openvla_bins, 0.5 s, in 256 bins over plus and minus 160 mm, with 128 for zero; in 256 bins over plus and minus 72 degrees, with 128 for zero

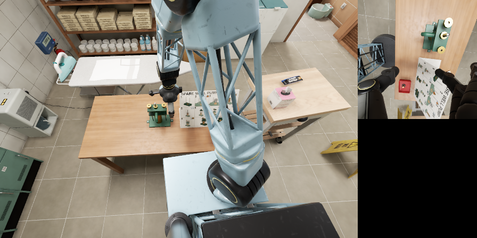R -49 -76 881, 0 48 88, -13 -87 48, 92, tips 0 -59 176, 30 124 157, 0 56 178, -30 124 157. Base. Camera 1881, 0 -49 -87

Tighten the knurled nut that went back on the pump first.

129 131 128 128 128 128 223 128 114 128 128 128 128 128 142 128 128 128 128 128 128 128
